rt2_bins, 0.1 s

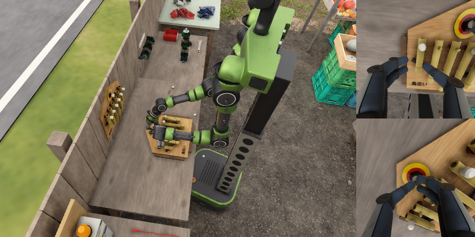R 515 159 861, 0 0 -100, -56 -83 0, 2, tips 0 -9 145, 12 10 146, -12 9 146. L 383 263 911, 0 0 -100, 28 -96 0, 30, tips 0 24 146, 12 -23 146, -12 -23 146. Base. Camera -8 969 2225, 23 -57 -79, -90 -43 4

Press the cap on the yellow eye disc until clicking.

0 128 128 127 128 128 128 253 128 125 128 128 131 128 128 131 128 128 128 128 128 128 128 193 128 128 128 128 128 128 128 128 128 128 128 128
